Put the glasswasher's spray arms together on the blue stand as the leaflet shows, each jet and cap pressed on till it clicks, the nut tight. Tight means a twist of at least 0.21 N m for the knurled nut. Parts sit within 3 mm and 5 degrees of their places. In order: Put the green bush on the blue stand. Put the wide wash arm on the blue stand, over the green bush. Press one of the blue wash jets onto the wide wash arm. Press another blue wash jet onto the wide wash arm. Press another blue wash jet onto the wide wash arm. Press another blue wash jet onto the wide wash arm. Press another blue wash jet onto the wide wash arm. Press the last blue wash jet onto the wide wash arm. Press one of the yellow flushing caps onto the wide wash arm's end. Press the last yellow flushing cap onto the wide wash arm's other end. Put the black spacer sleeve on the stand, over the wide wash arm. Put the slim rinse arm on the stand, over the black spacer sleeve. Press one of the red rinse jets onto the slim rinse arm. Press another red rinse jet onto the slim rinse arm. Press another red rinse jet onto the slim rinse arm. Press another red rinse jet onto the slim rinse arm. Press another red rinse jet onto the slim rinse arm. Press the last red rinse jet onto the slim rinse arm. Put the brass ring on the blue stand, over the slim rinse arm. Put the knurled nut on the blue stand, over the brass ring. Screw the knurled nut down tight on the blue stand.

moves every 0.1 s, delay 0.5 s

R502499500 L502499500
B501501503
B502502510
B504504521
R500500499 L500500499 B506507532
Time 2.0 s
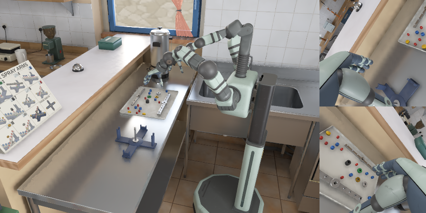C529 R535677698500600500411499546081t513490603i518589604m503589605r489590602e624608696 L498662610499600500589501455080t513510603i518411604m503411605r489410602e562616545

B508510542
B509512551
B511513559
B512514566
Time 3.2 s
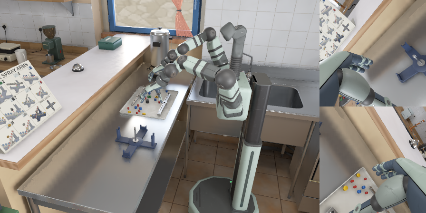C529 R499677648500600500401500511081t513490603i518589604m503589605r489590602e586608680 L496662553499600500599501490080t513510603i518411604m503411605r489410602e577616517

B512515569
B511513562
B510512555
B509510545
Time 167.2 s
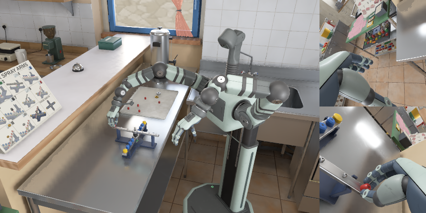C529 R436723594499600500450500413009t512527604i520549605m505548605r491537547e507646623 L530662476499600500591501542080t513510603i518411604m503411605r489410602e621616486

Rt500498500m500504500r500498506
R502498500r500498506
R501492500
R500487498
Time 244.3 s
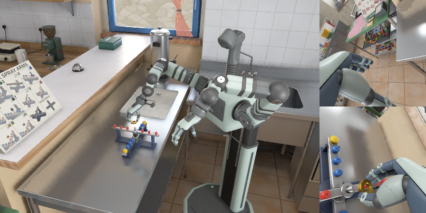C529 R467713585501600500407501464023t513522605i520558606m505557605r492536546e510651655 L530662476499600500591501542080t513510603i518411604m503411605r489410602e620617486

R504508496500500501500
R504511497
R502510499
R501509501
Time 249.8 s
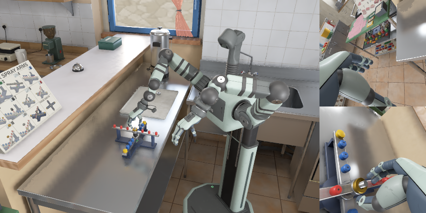C529 R468720586500600500407500464036t512515605i520564605m505564605r492534555e518630644 L530662476499600500591501542080t513510603i518411604m503411605r489410602e620616486

R501500501e514489465
R501500501500501499500e513492464
R501500501e513495463
Re513498462
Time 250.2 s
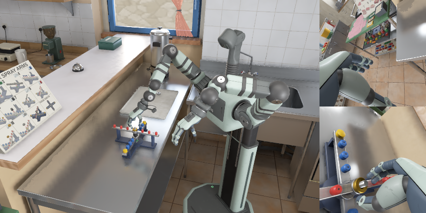C529 R468720586499600500407500464036t512515605i520564605m505564605r492534555e523621632 L530662476499600500591501542080t513510603i518411604m503411605r489410602e620616485

R501500501e513502462
Re512505463
Re512509463
R500500502e511511464
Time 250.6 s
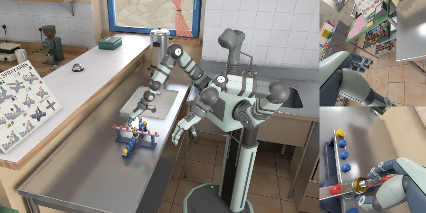C529 R468720586500600500406500465036t512515605i520564605m505564605r492534555e528617621 L530662476499600500591501542080t513510603i518411604m503411605r489410602e620616486

R502493512t500497500i500503500m501503500e508502487
R506484526500501500500e506487516
R509480541499503500500i500502500
R511483551499504500500e506484527
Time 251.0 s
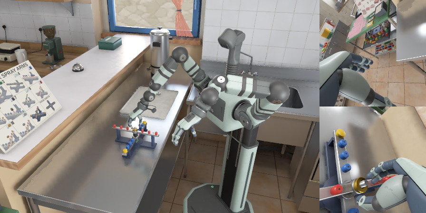C529 R468720586500600500406500465036t512515605i520564605m505564605r492534555e534617605 L530662476499600500591501542080t513510603i518411604m503411605r489410602e620616485

R512487555500504500500e505488526
R512490554500504500500e503489530
R512493555500504500500
R512495556500504499500
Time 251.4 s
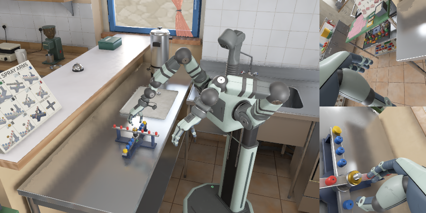C529 R470715594500600500406500466041t512513605i520566605m506566606r492534555e539614603 L530662475499600500591501542080t513510603i518411604m503411605r489410602e620616485

R513497557500504499500e500495533
R513498555500504500500e495500521
R513499556500504500500e489505512
R511500555500504500500e486508512
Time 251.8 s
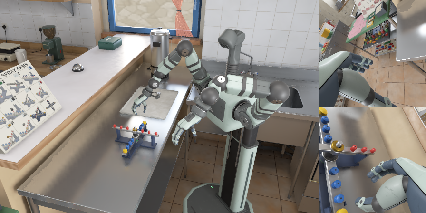C529 R475711615499600500404499471041t512512605i520566605m506566606r492534555e541610612 L530662476499600500591501542080t513510603i518411604m503411605r489410602e620616486

R511501556501504500500e487508521
R512502555500504500500e487508526
R513503557500504500500e491509533
R512504556500504500500e493510535
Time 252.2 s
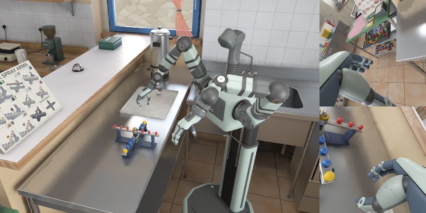C529 R481710641500600499403500478041t512512605i520566605m506566606r492534555e540608627 L530662476499600500591501542080t513510603i518411604m503411605r489410602e620616485

R512504555500504500500e491513533
R512505556500504500500e492515534
R512506555500504500500e495517537
R512507555500504500500e495520535
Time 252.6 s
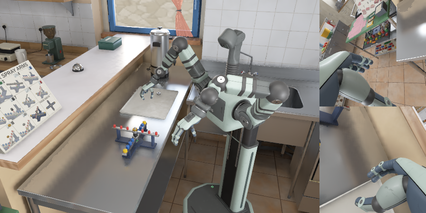C529 R485710661500600500402500483041t512512605i520566605m506566606r492534555e536611634 L529662476499600500591501542080t513510603i518411604m503411605r489410602e620616485

R513508556500504501500e497521536
R512509554500505501500e497524535
R512510554501505501500e501526536
R512511554501504500500e505528536
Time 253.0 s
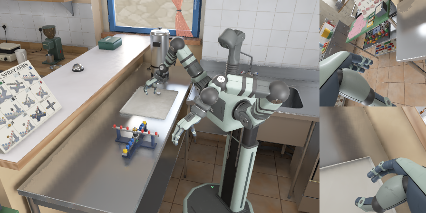C529 R490712685500600500401500488041t512512605i520566605m506566606r492534555e533616649 L530662476499600500591501542080t513510603i518411604m503411605r489410602e620616485

R512512553500504500500e506532537
R513513553500504500500e511534537
R513516553501504501500e514539536
R512519552501505501500e516545535
